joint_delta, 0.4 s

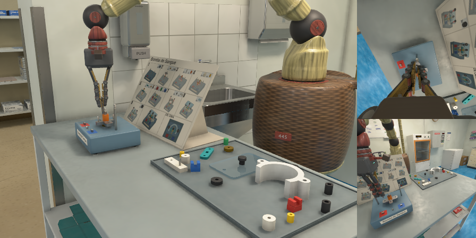R joints 42 46 19 56 1 59 85, 599 -509 140, 0 1 -100, -79 61 0, 4. Torso joints 310. Camera 1337 393 401, -76 -58 -28, -61 79 0

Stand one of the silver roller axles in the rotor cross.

R499498502503500498500496
